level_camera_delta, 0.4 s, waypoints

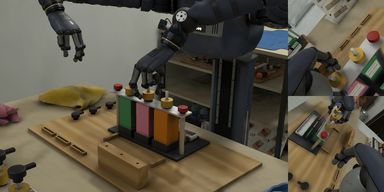R -224 342 1280, -1 100 0, 68 0 -74, 50, tips 15 14 124, 23 79 126, 6 79 125, -10 41 66, -21 39 59. L 13 407 1121, 0 100 0, 91 0 42, 43, tips 15 -18 124, 24 -75 126, 7 -75 125, -10 -40 66, -22 -39 59. Base. Camera 1371, 0 35 94, 100 0 0

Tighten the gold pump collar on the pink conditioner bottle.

R500500500 L499500498500410499501t500501500i500500500m501500500r500501499l501500500
